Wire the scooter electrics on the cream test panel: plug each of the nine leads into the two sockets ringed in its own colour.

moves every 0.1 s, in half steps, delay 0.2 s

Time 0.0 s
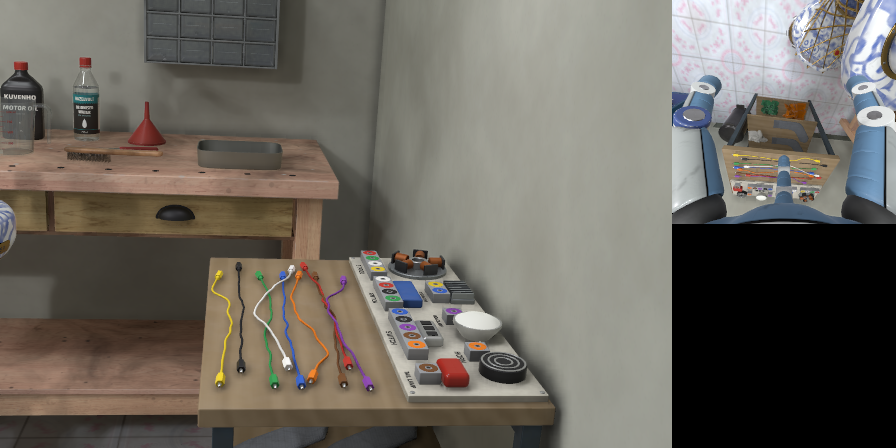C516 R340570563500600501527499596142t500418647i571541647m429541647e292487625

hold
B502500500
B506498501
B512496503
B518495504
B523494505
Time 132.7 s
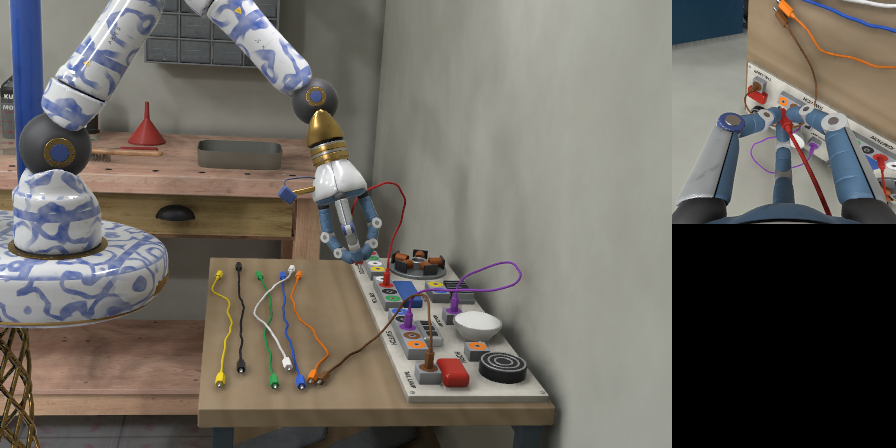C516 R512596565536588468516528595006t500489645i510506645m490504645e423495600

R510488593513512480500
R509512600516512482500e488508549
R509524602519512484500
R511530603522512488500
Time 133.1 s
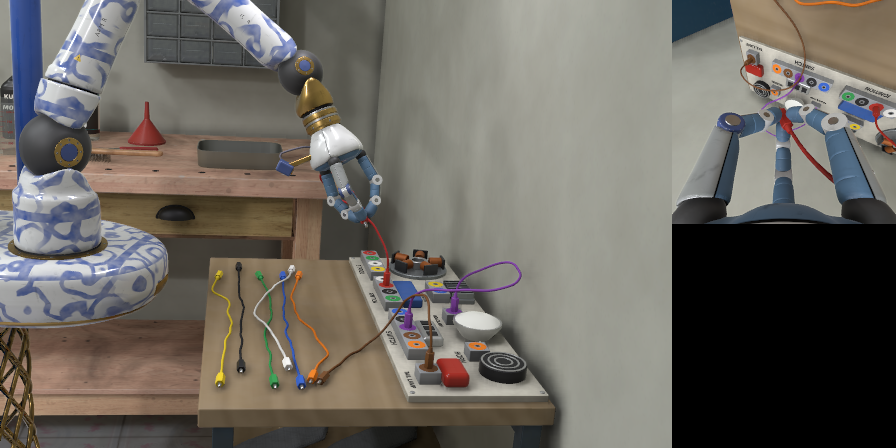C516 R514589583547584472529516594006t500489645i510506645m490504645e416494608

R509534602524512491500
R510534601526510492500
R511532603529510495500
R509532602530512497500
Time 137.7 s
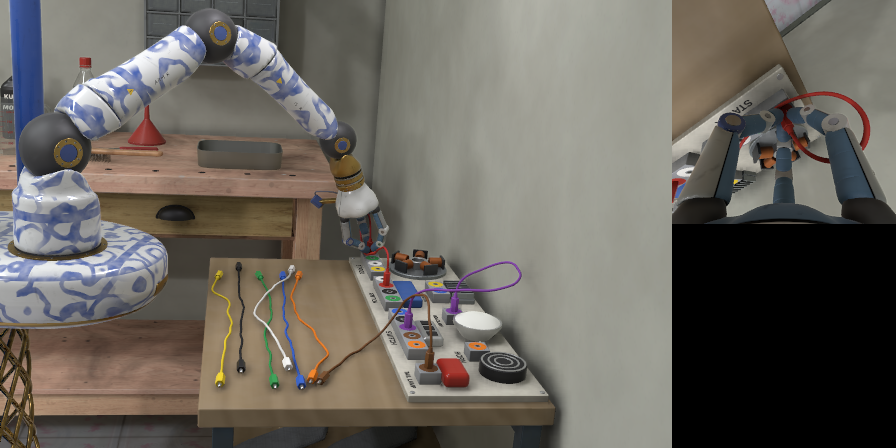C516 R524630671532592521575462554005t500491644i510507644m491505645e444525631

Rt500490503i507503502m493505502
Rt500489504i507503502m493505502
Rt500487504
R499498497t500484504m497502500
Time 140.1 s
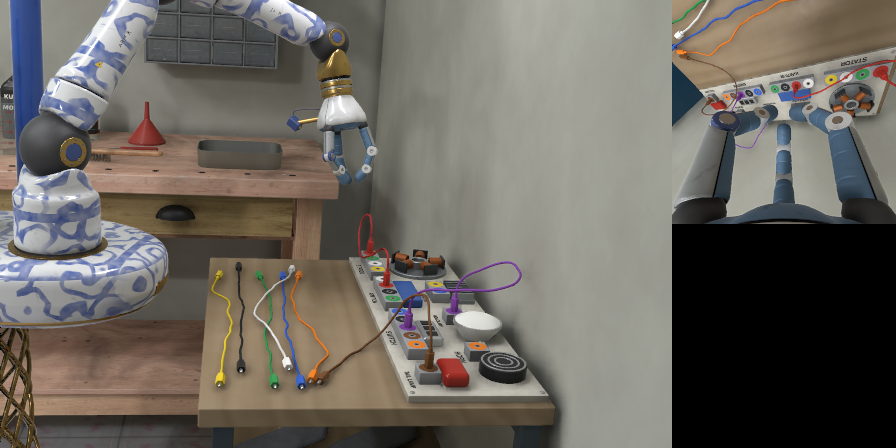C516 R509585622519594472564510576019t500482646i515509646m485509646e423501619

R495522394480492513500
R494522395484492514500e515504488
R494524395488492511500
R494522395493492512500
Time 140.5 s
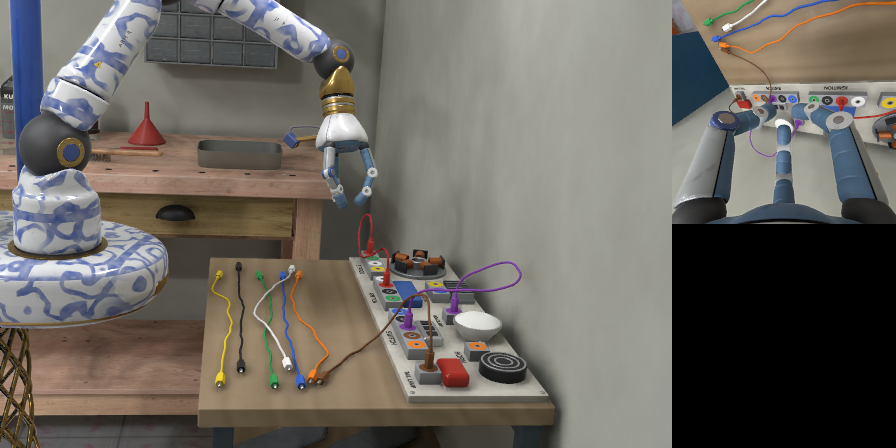C516 R508590598513591460557527578022t500481646i516509647m483510647e426501616

R494522395496492514500
R494524395499492513500
R493528397502492513500
R494534400505490510500
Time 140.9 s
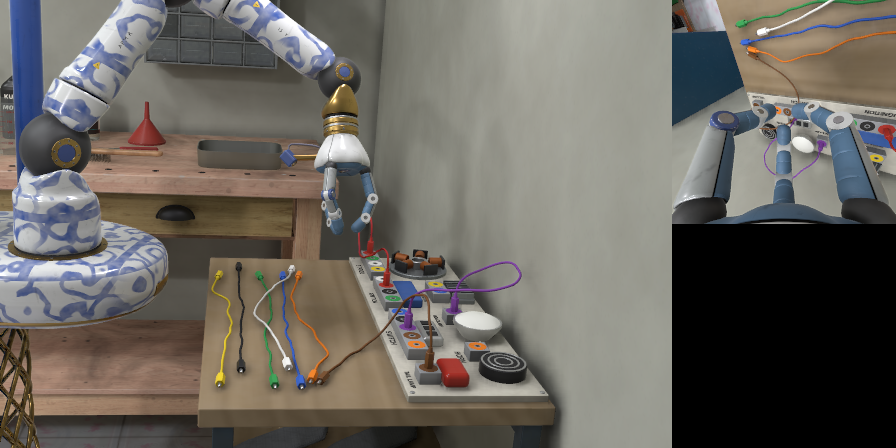C516 R506596575506590457549534580022t500481646i516509647m483510647e431501608

R495544402510490511500
R495558410513490513500
R496568420514490511500e549530448
R498578428517488511500e551536445
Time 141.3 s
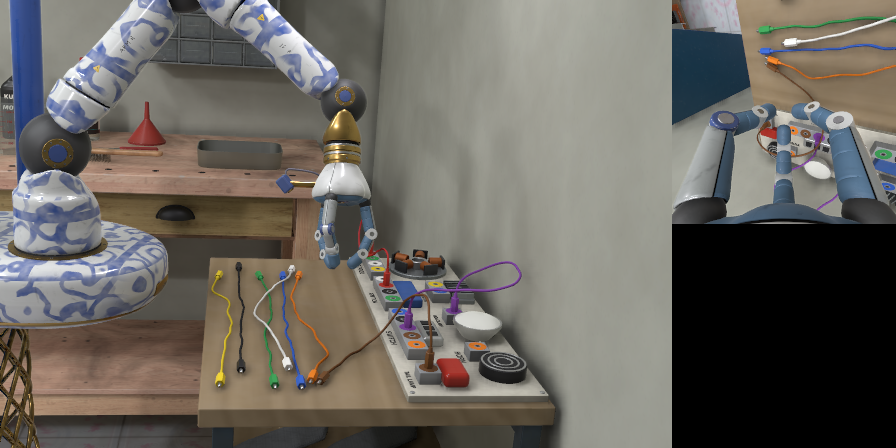C516 R505606554501593464540533586022t500481646i516509647m483510647e439504597

R497582437518488509500
R497584448518490509500
R497578463515490507500
R499558478510494504500
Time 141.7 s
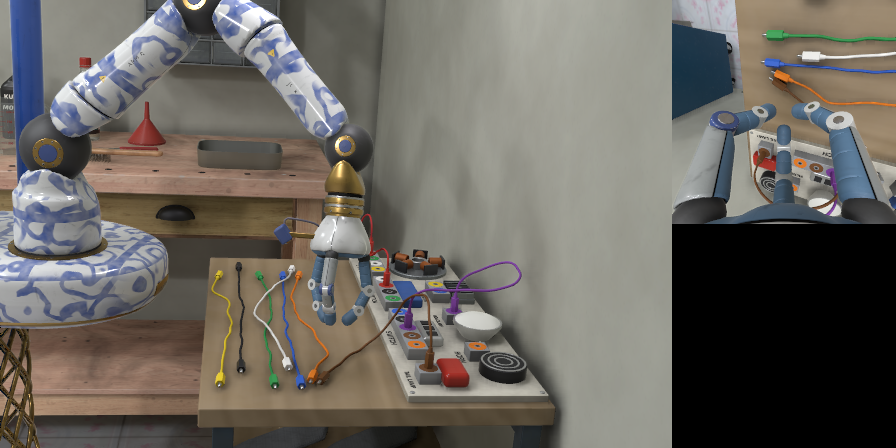C516 R504624541496597476530524592022t500481646i516509647m483510647e450513584

R499536490506498501500
R499516497503498499500
hold
hold
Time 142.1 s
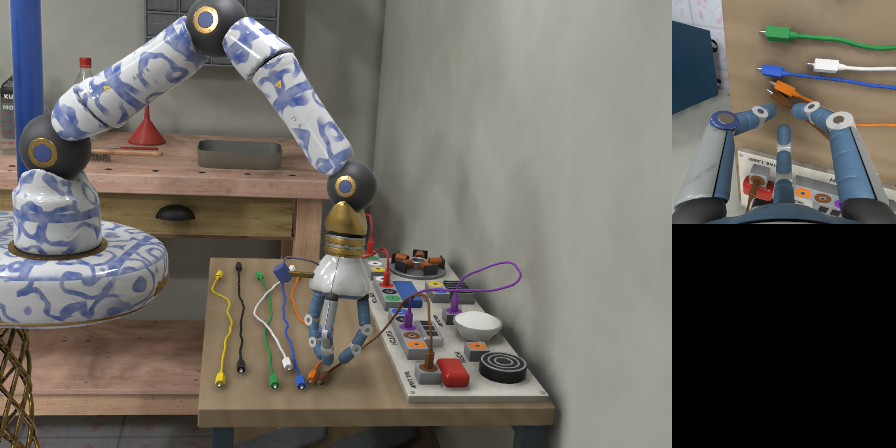C516 R504633538494598481527520594022t500481646i516509647m483510647e454518578

R500498500
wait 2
R498500496508502498500
R495500492517502496500
R494498487526502492500
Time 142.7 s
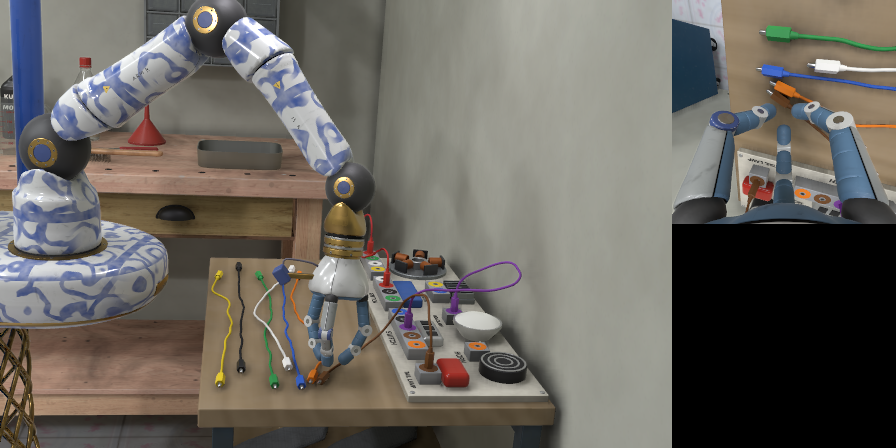C516 R504633538495598482527519594022t500481646i516509647m483510647e453518577

R492498486532504490500
R492498483535504489500
R492498483535504489500
R491498485535504489500
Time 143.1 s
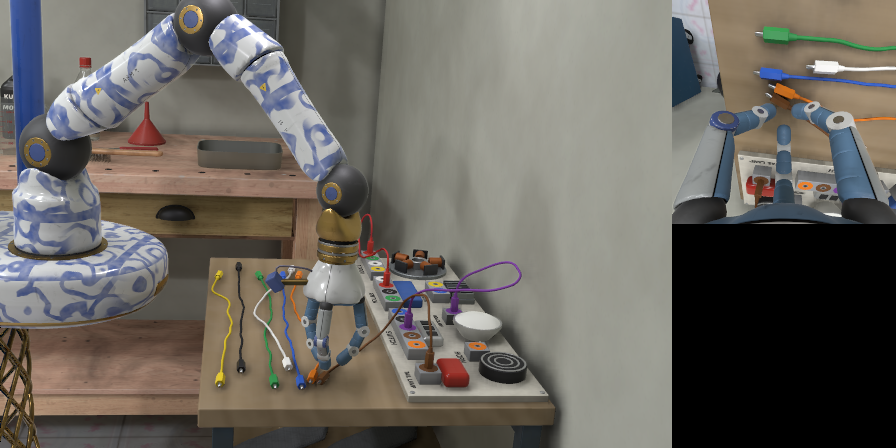C516 R503632536501600502530498596022t500481646i516509647m483510647e449517562

R492500486535504489500
R492504486530504490500e483520445
R495508490521502492500
R498512499512502496500
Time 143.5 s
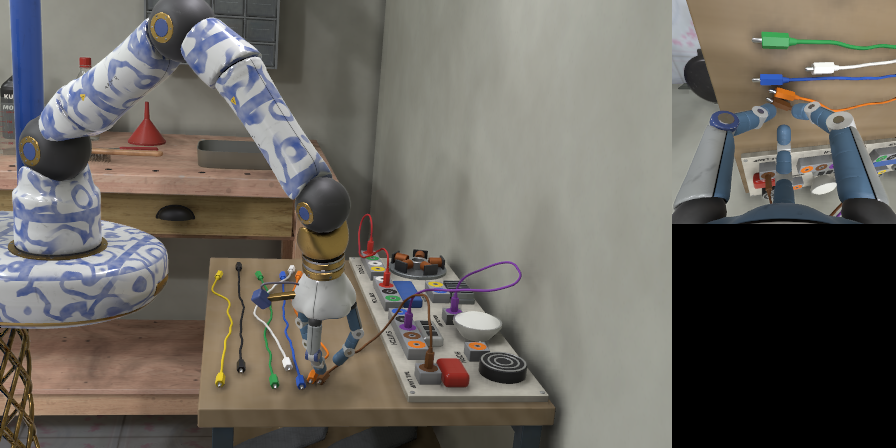C516 R502632533509596526531472591022t500481646i516509647m483510647e444520548

R500514507
R506510518
R509502524
R509498524493500503500
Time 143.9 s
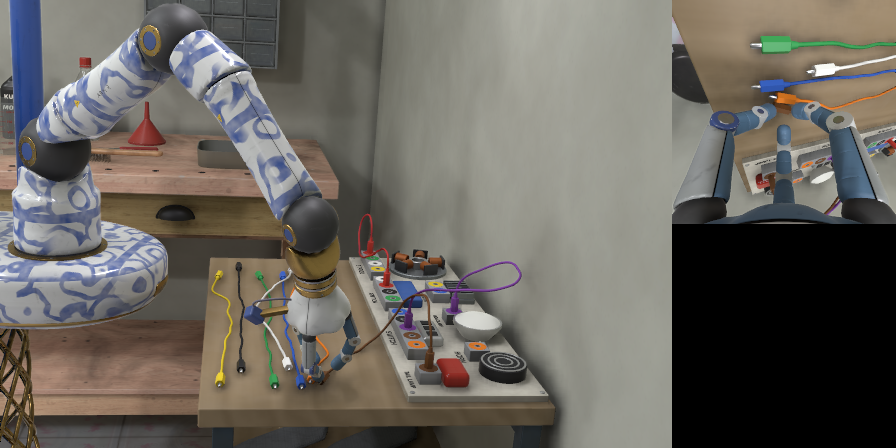C516 R502634534512594533531465588022t500481646i516509647m483510647e444522546

R508498521484500507500
R509496520475498510500
R509494515468500510500
R508492514465500511500
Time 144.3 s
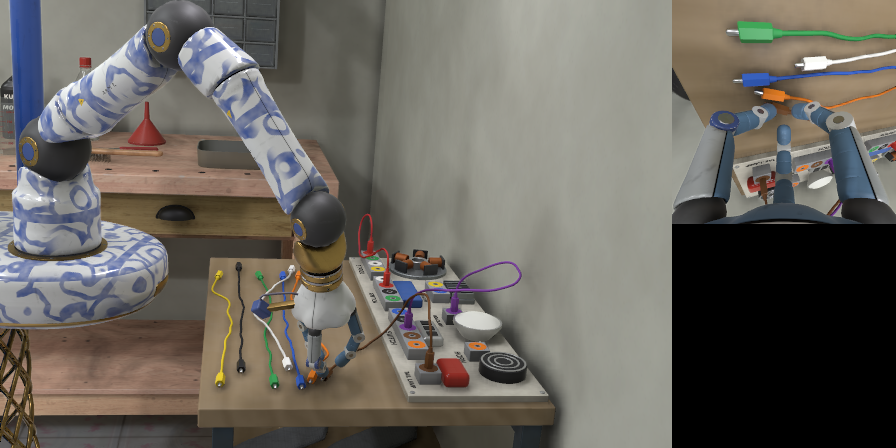C516 R503634539509596526532473591022t500481646i516509647m483510647e447520554

R508492514464500513500
R509494512464500513500
R509494512465500511500
R507494511470500510500
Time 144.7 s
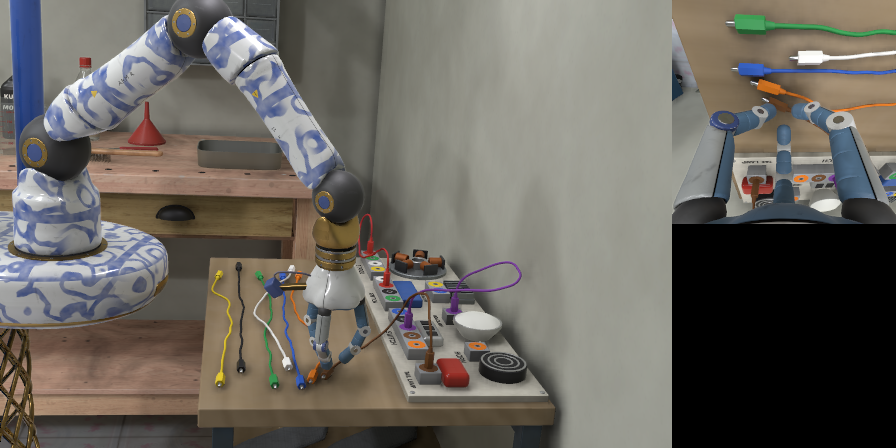C516 R505633541500600501533499594022t500481646i516509647m483509647e452518570

R505496508479500508500
R502500504488500504500
R500500500
hold
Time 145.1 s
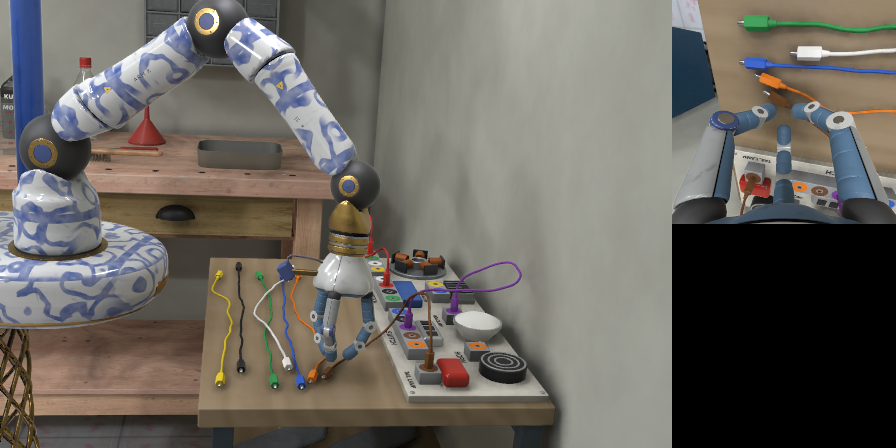C516 R506632542493598482533519593022t500481646i516509647m483509647e455519581

hold
hold
R492512495500496500500
R485524491500492500500
R487526490
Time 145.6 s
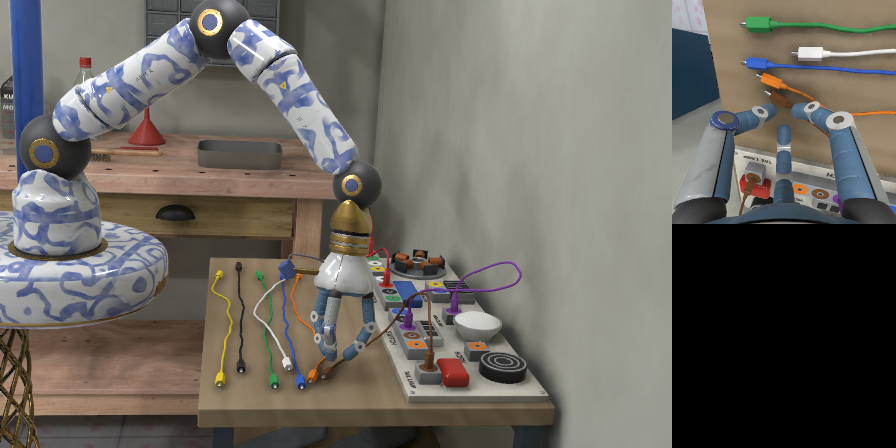C516 R506633542493598481532520592022t500481646i516509647m483509647e455519581

R495522492
R499514494
R498506492
R497508489
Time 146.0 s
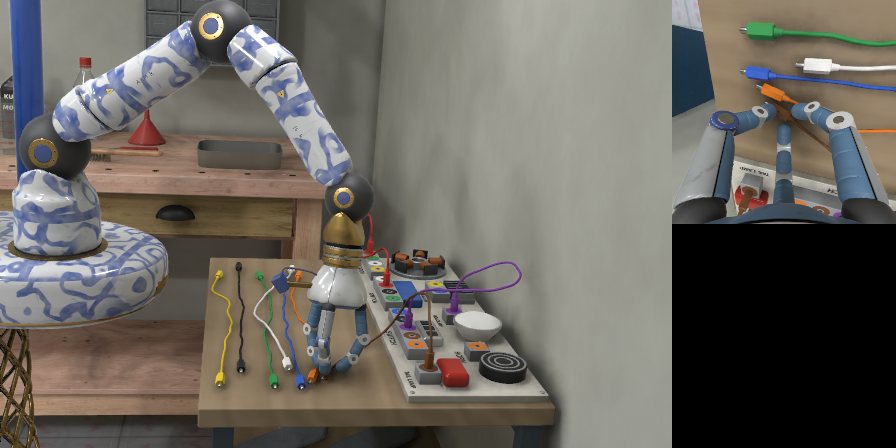C516 R504637540494598481529520593021t500482646i516509647m483509647e456521580

R497508489t500499502i497498500m503498500
R496510491496500502500t500501502i495497500m505497500
R497512493491500504500m505497500
R499512494488500504500t500496502i495497500m505497500
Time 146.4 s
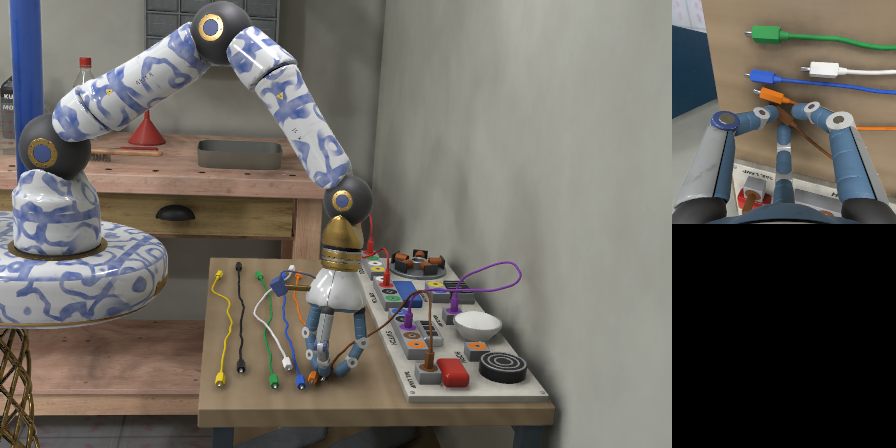C516 R503638538494598480530521593018t500484645i515509647m484509647e456521579

R499512494488500504500t500498501i498499499m502499499
R497506493489500503500t500503499i492495496m508495496
R497496493t500506498i491495495m509495495
R498480496497500501500t500507498i490495495m510495495
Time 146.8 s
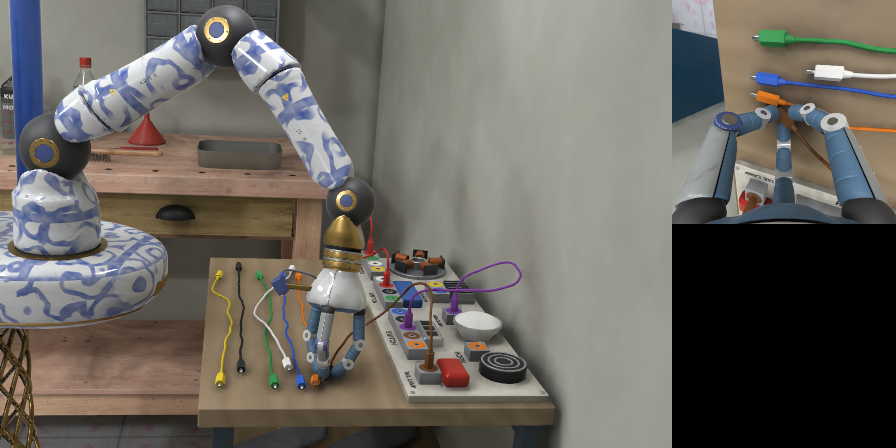C516 R503638537491596472529529591013t500484646i512507647m488507647e457523584

R499466497t500507497i490495494m511495494
R500474500t500506497i489495494m511495494
Rt500507496i488494493m512494493
Ri487494493m513493493
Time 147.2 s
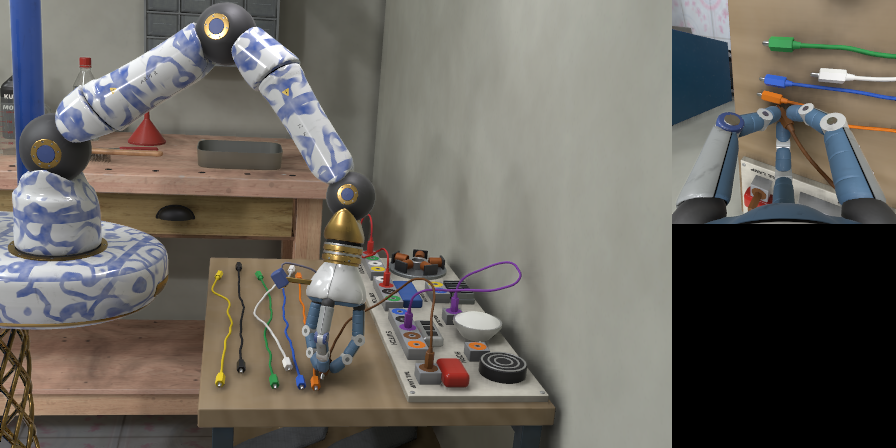C516 R502633536491595470529531590009t500487645i511505646m489505646e455520585

Rt500508496i486493492m514493492
Rt500509496i485493491m515492491
Rt500509495i484492490m516492490
R502492501
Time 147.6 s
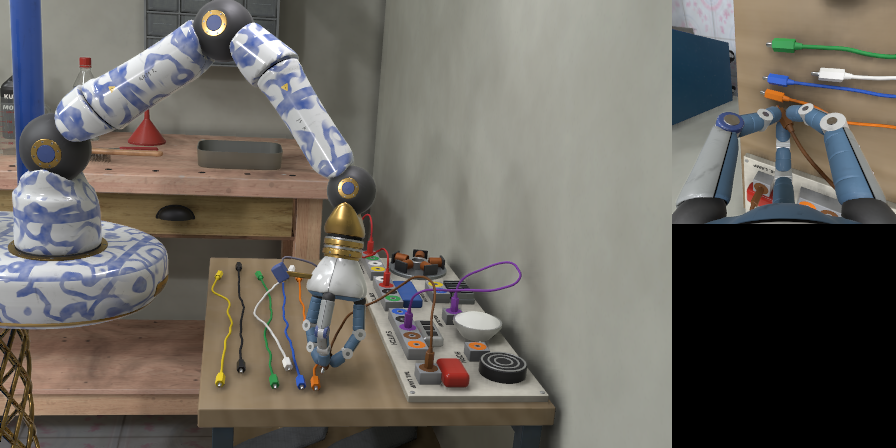C516 R502633536491595470529531590008t500488645i511505646m489505646e455520585

R506478506501500498500t500511494i482491489m518491489
R513458510504502498500i481491488m519491488e486480508
R521432515505502496500t500512493i480490487m520490487
R530414521507502493500
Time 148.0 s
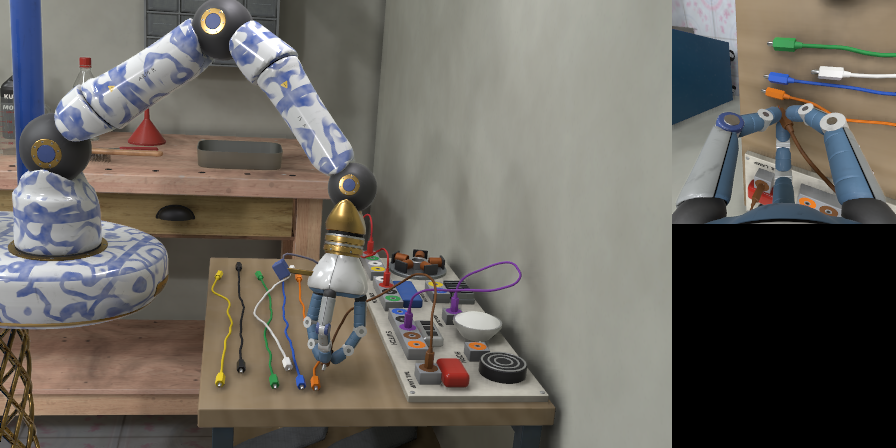C516 R503630537491595471529531591008t500488645i511505646m489505646e454518586

R534406526510502492500t500514493i479489486m522489486
R537404528512504491500t500514493i478489485m522489485
R542406531517504492500t500515492i477488484m523488484
R545410533520502491500t500516491i476488483m524488483
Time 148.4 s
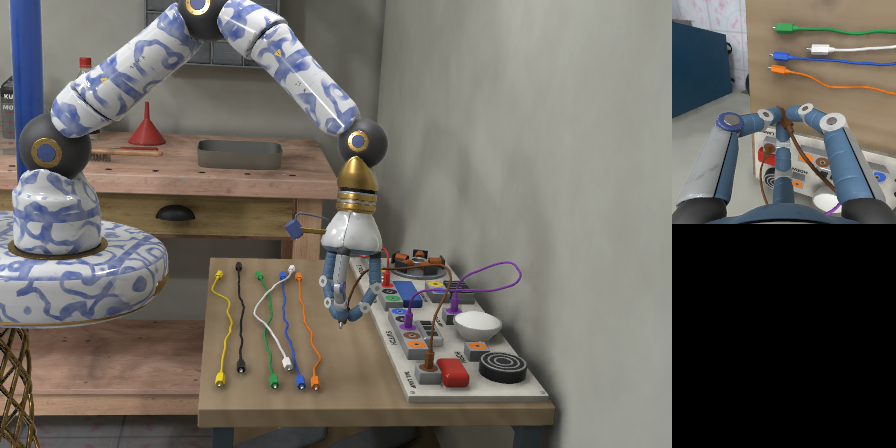C516 R510611542496597476532523592007t500489645i511505645m490505646e447510585

R550416538522502490500t500516490i475487482m525487482
R550434538526502488500t500517490i474487481m526487481
R551468536531502488500
R545510530533502488500
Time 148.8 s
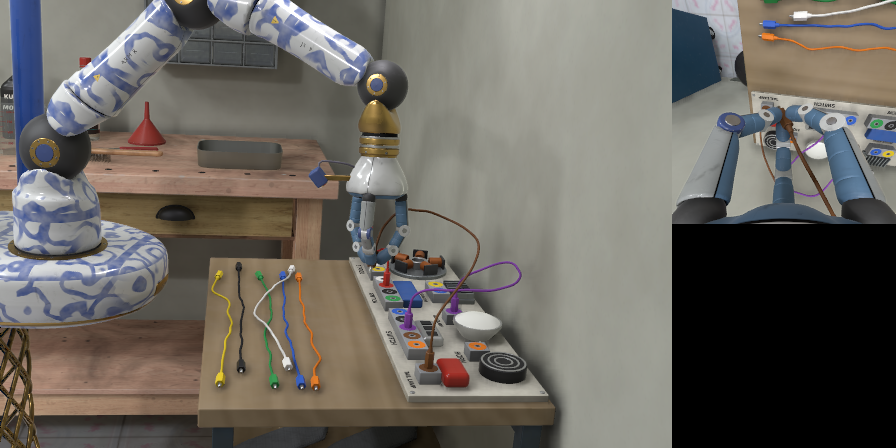C516 R520592551503600491535507593007t500489645i511505645m490505646e445508581

R538550526536502487500
R531576522538502488500
R527586517538502488500e527542456
R524586515536502487500
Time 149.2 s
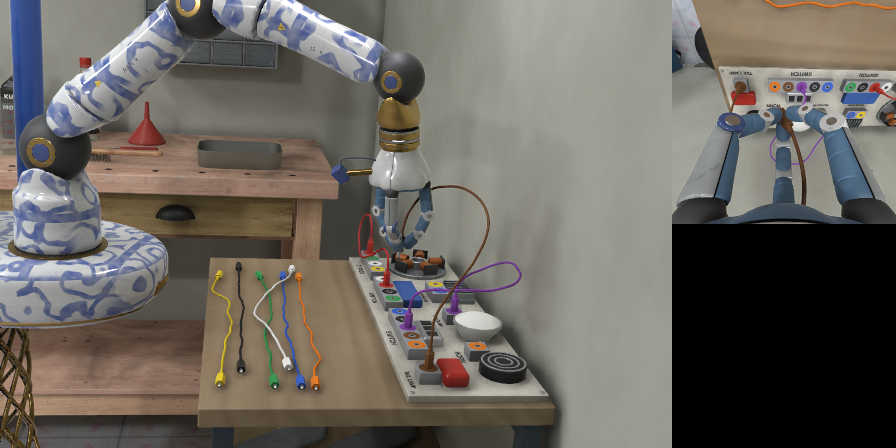C516 R530596558512598516536481591007t500489645i511505645m490505646e450515573

R520582513533504488500
R517578511530504490500
R512570507523502493500
R506558506514502497500
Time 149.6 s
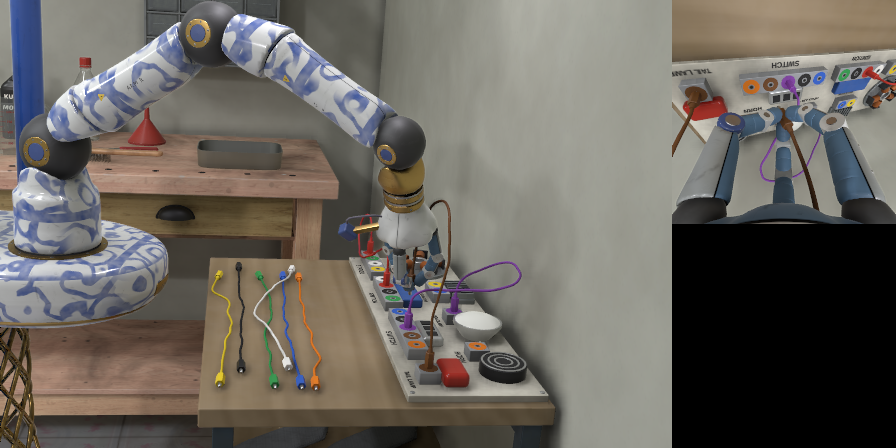C516 R535613562520589540535455582007t500489645i511505645m490505646e455525563

R501540503
R500522500501500498500
hold
hold
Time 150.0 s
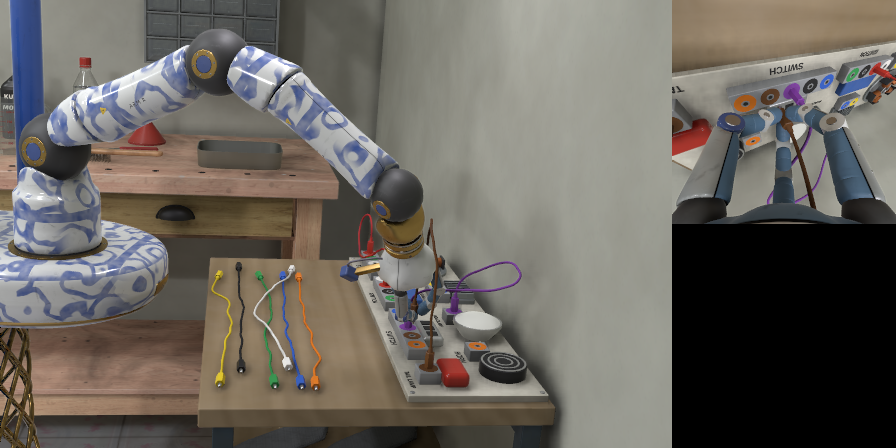C516 R537623563522585548534448578007t500489645i511504645m490505646e457531559

hold
hold
hold
R496508500489500507500
R494514499478500512500
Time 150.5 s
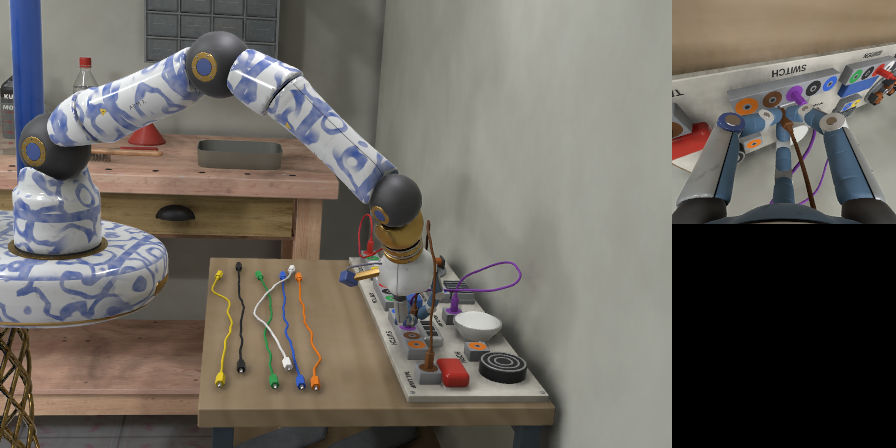C516 R537624563522585548534447578007t500489645i511504645m490505646e457531559

R499514502482500510500
R505510503
R504508500
R502508501
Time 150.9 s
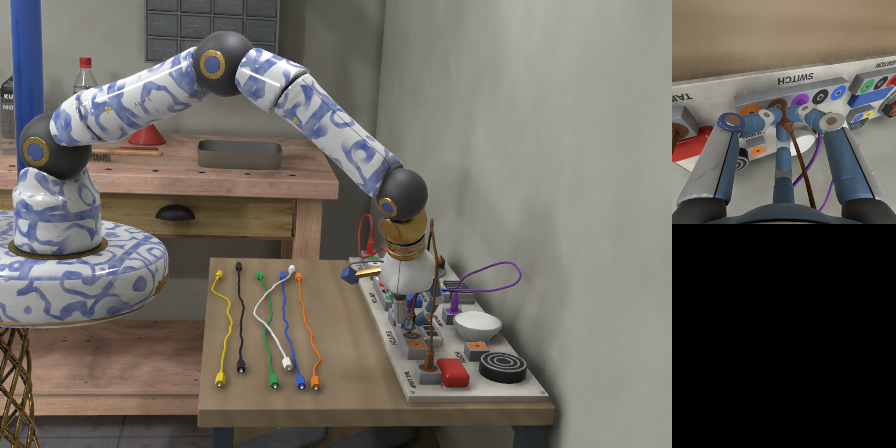C516 R537627563517591538537458583007t500489645i511504645m490505646e460532564

R499510502
R500512500
hold
R498508499
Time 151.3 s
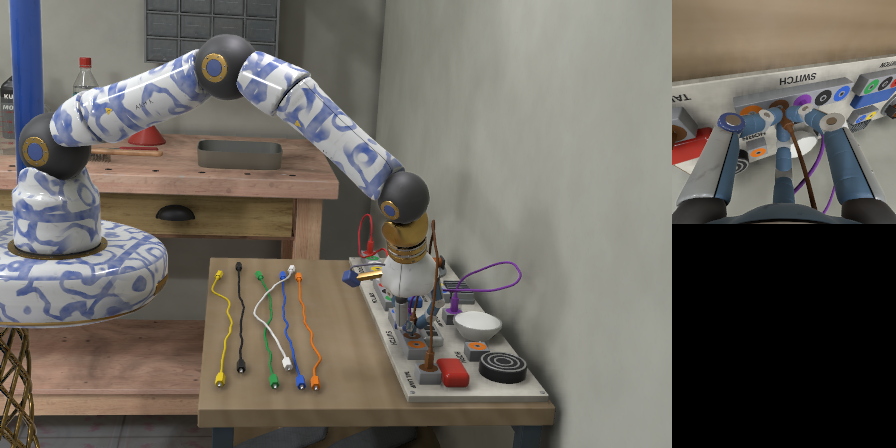C516 R537628563517591538537458583006t500490644i510505645m490505645e460532564

hold
hold
R499514502t500519488i470485476m529484476
R501520503t500523484i465482469m534481469
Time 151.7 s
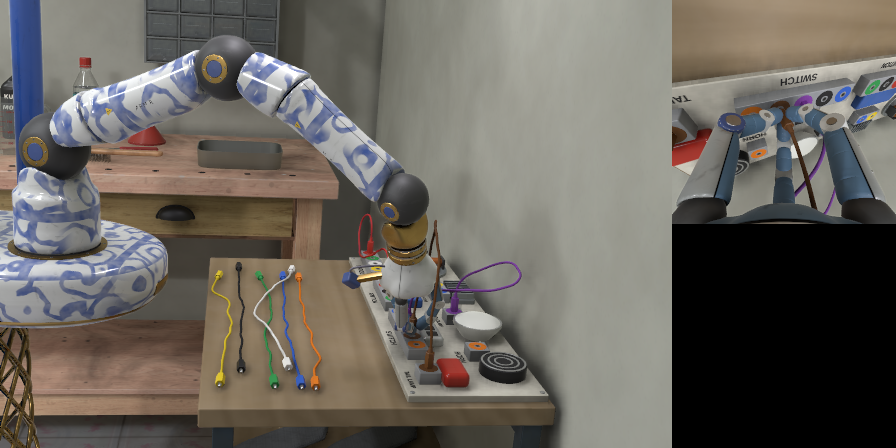C516 R537628563517591538537458583006t500490644i510505645m490505645e460533564

R501522503t500524483i465481467m534481468
R498520503m535481468
R498518503t500523484i465481467
R499518502
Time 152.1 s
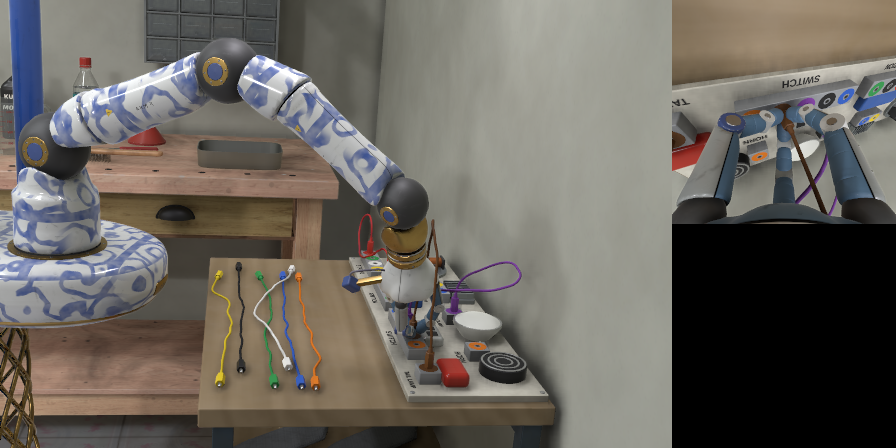C516 R537630563517591538537458583005t500491643i510506645m490506645e460533563

R499518502t500523484i466480469m534480468
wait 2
R499510502
R499504502t500518489i473484479m528484478
R499502502t500506496i489494494m511494494
Rt500500499i500501500m500501500
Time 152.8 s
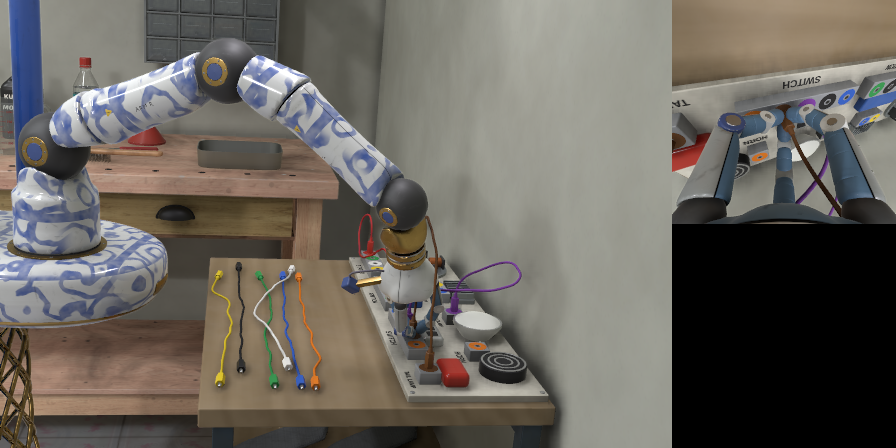C516 R537630563517591538537458583005t500491643i510506645m490506645e460533563

Rt500499500i500501500m500501500
Rt500499500i501501500m499501500
Rt500498500i501501499m499500499
Rm499500499
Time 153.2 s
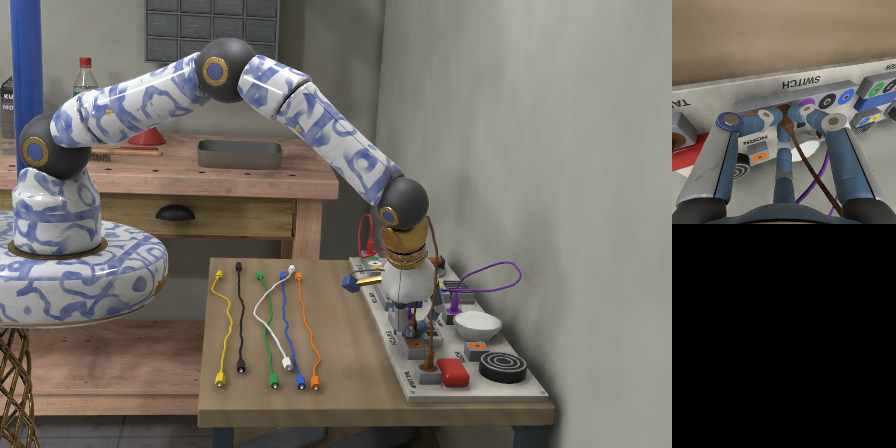C516 R537630563517591538537458583010t500489643i512507646m488508646e460533563

R500502500t500498500i501500499
R500500500t500496501i502501500m499501500
R498494499t500495501m498501500
R498486496t500493502i503502501m497502500
R493472484t500487503i509505501m491505501
R487458471t500488503i510506501m490506501
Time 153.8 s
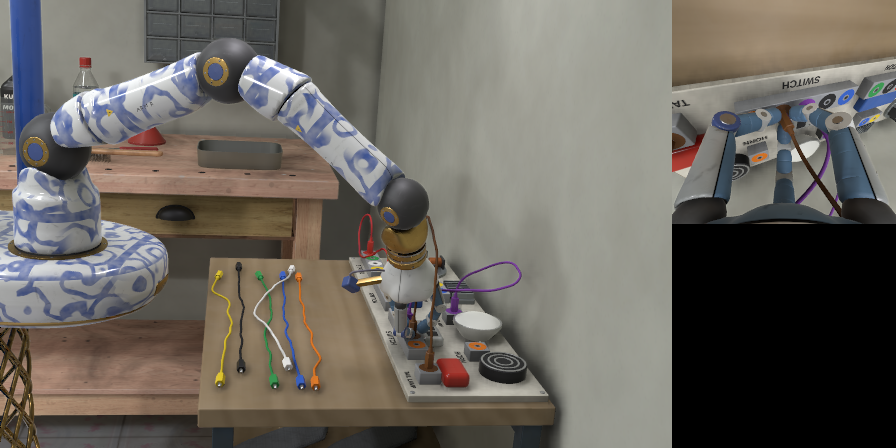C516 R537629563517591538537458583015t500485643i514508645m486508645e460533563

R482446461t500491502m491505501
R481434458i505502501
R484420462t500498500e476468497
R488410469m499500500e477468502
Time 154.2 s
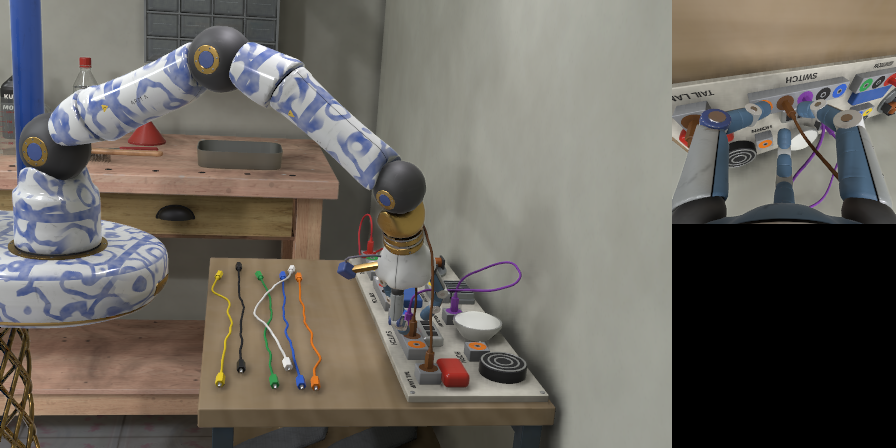C516 R534620557517591538537458583038t500473646i523514646m477514646e455526561

R490406482502504501500t500499500
R490410489503510502500
R489416498507518504500
R486418508510526506500t500502501i497499500m502499500
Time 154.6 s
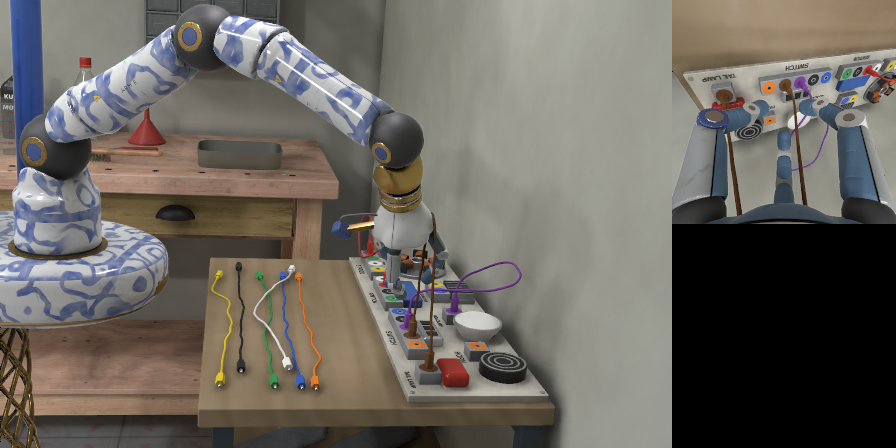C516 R531602551517591539539458582041t500471646i525514647m475514647e451520561

R488438519514532508500t500507501i495498500m504498500
R490446524515534509500t500507500i495497500m504498500
R485452528514532511500t500506500i495497500m504498500
R481462535514532511500t500504500i495497500m504497500
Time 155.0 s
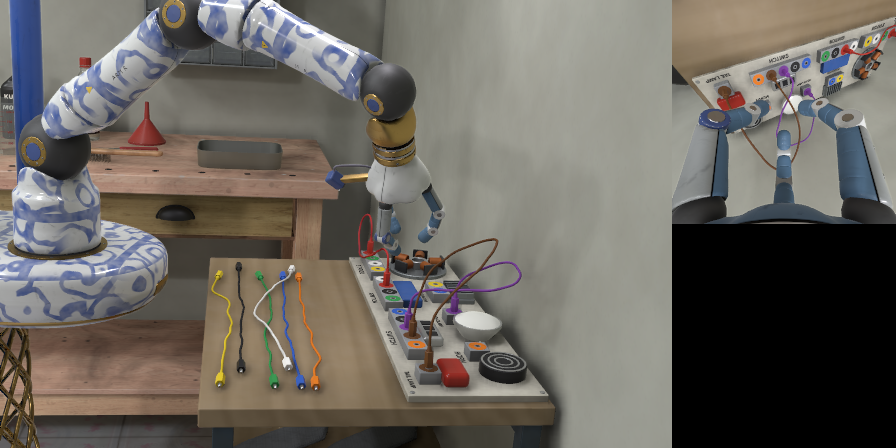C516 R529585554521588542557454568035t500475647i522513647m477513647e444512564

R478482543513532513500t500503500m504497500
R476496551515532514500t500504498i496498498m504498498
R473510554514532516500t500501500i499500500m503499500
R473516554512532515500
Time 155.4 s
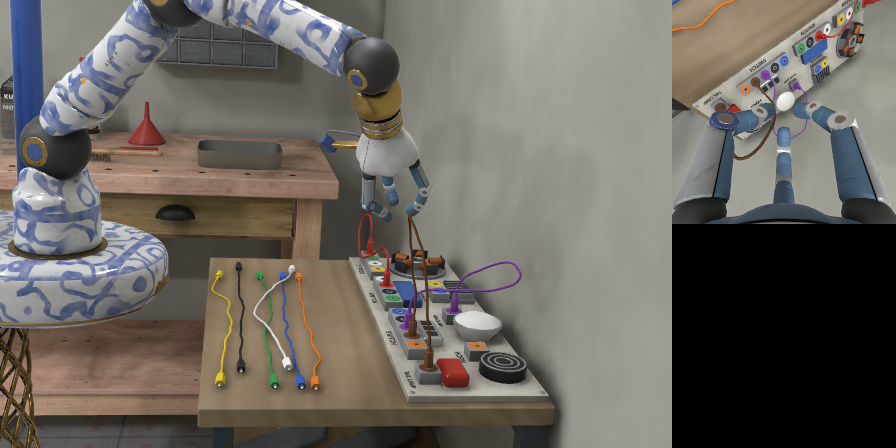C516 R524579562524586545575454547024t500481647i517510647m482510647e438505569

R473518554511532516500m500500501
R473520554513532517500
R473520554510532518500
R472520556510532518500
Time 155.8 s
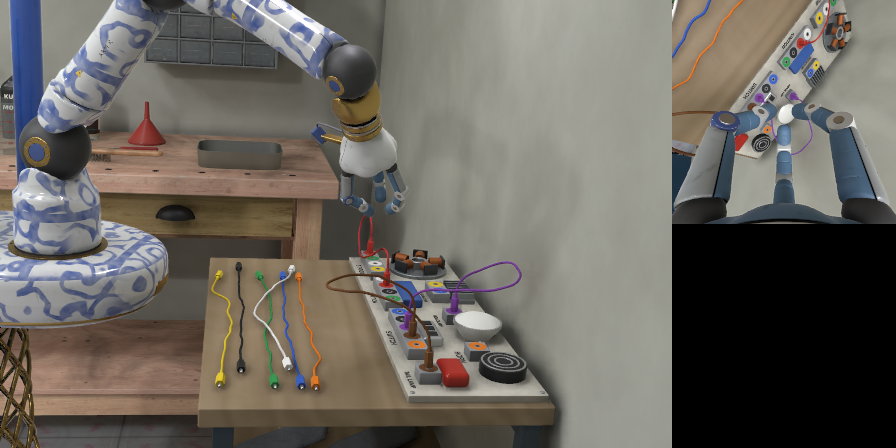C516 R518582574525584547589461522022t500481647i516510647m483510647e433500574

R472522556509530520500
R473522554509530520500
R473522554507530519500
R472520556507532519500
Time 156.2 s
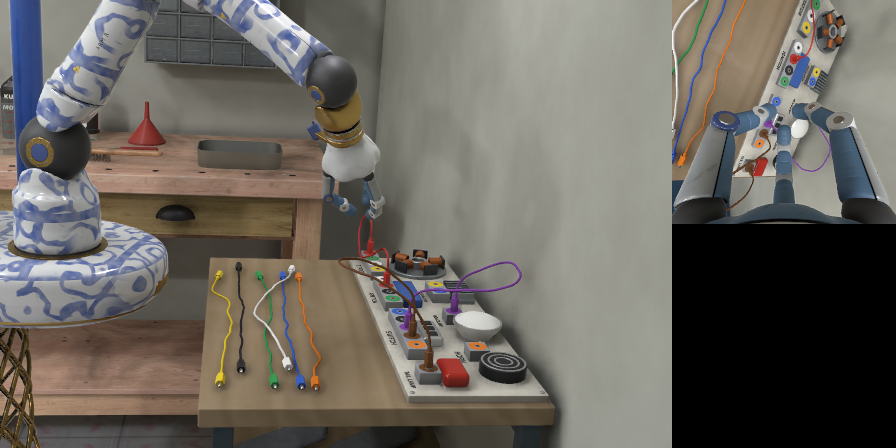C516 R513587586525584548596473498022t500481647i516510647m483510647e429497580

R472522556506532520500
R473522554505530522500
R473522554503530521500
R472520556503532521500
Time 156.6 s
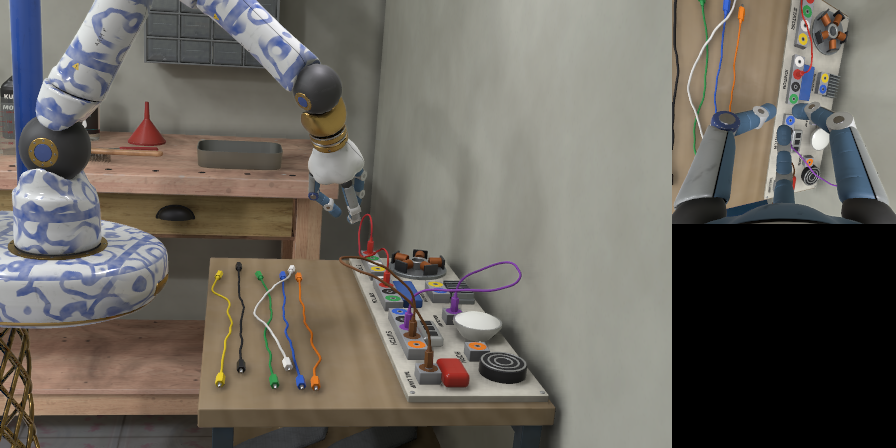C516 R507592598523586546596488473022t500481647i516510647m483510647e426495585

R474520557502530523500
R475522555501530522500
R473522554501532522500
R473520554501532522500
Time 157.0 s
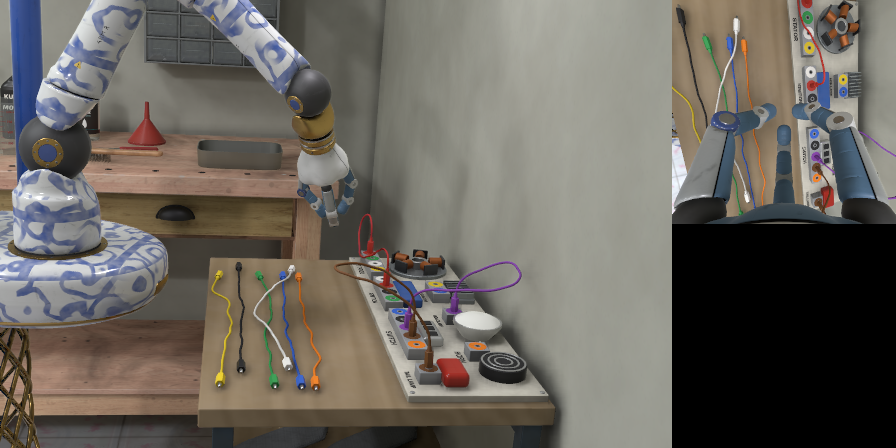C516 R501597610519588543587505452022t500481647i516510647m483510647e424494590

R475522552499530521500
R477526552497532520500
R476526551496532521500
R476526551496532521500
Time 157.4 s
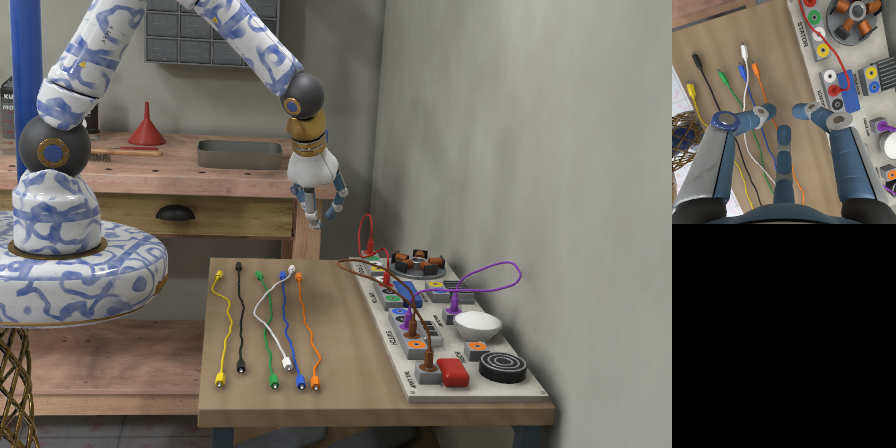C516 R495602622514591538572517433022t500481647i516510647m483510647e423494596

R480532544496532518500e509512543
R484540537495532520500
R485548531495532520500
R490552524494532517500
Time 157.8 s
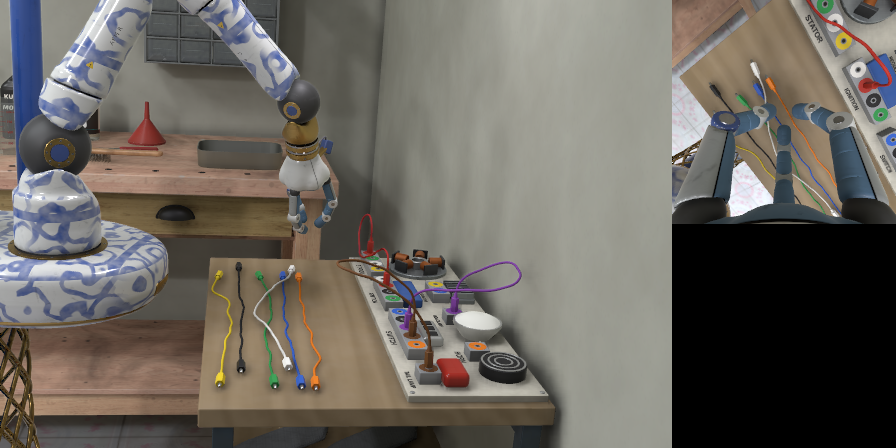C516 R490609632509594532550524417022t500481647i516510647m483510647e426497605

R491554523492532516500
R491554523492532516500
R491554518493528515500
R492552514494524513500
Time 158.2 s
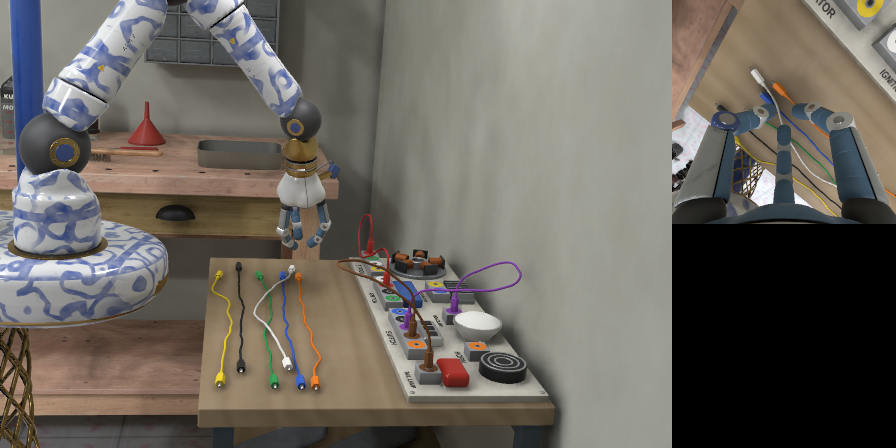C516 R487621637502597526525525406022t500481647i516510647m483510647e431503614

R496538510496516507500
R499524506499508502500
R499512502500502500500
R498504499
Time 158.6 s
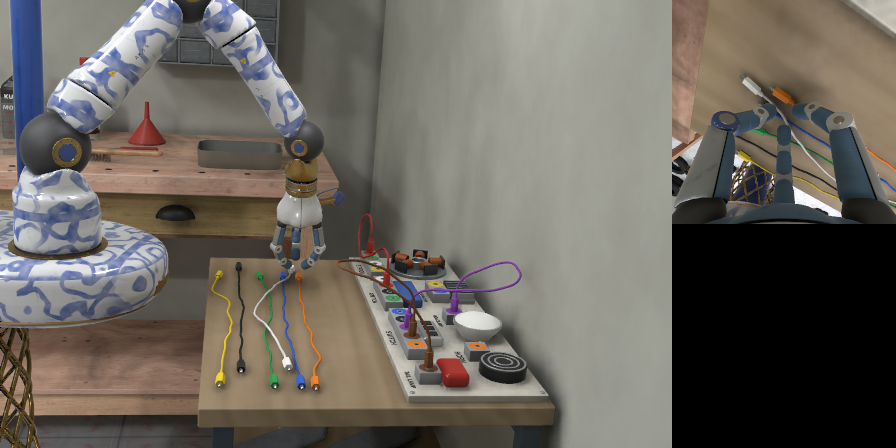C516 R486631640498597522508522403022t500481647i516510647m483510647e436509619

hold
hold
hold
R509514508500496500500
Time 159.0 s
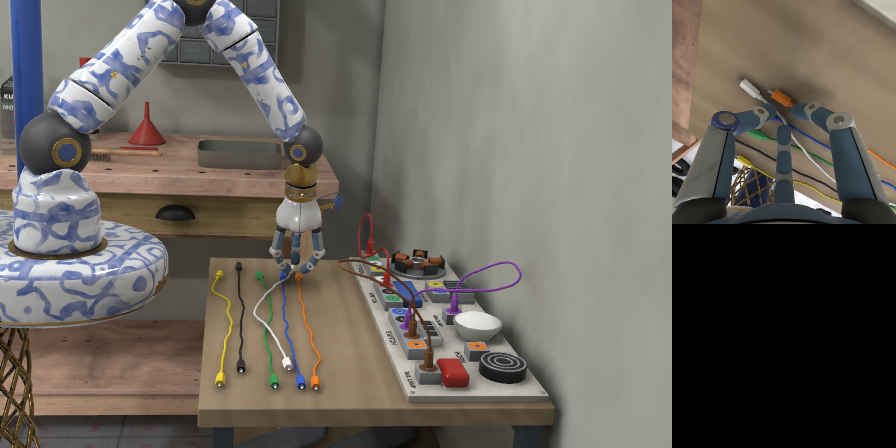C516 R486632640498597522508522403022t500481647i516510647m483510647e436509619

R515526514497492501500
R511528512
R503522507
R500512504
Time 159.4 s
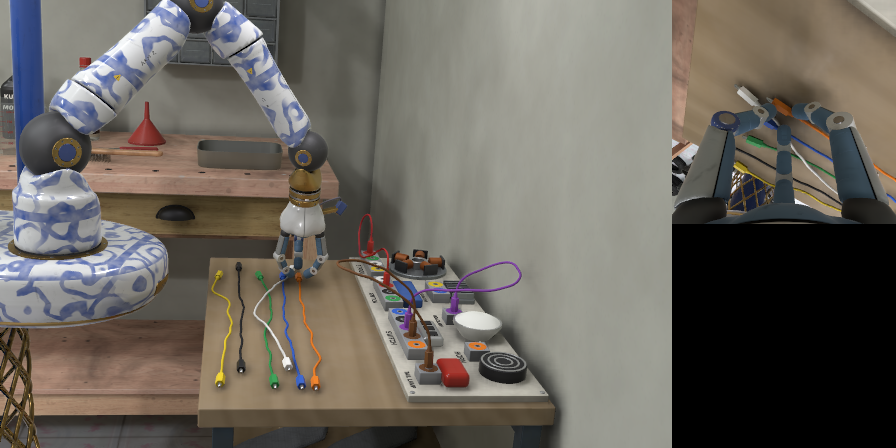C516 R488636642497598521511521403022t500481647i516510647m483510647e439513621

R497506508t500499500
R498508511
R498508511500500500500t500501501i497498500m502499500
R498510511506500501500t500502501i495497500m504497500
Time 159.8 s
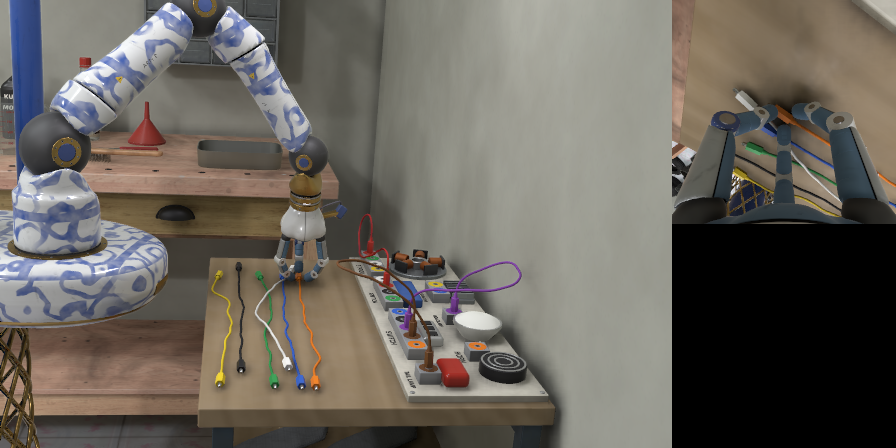C516 R488637644497598521511521403021t500483645i516510647m483510647e439514622

R497510508511500502500t500497501i495497500m504497500
R498512503513500501500i495497500m504497500
R499510506513500501500t500497502i499499500m501500500
R497504508511500502500t500506498i492496496m508496496
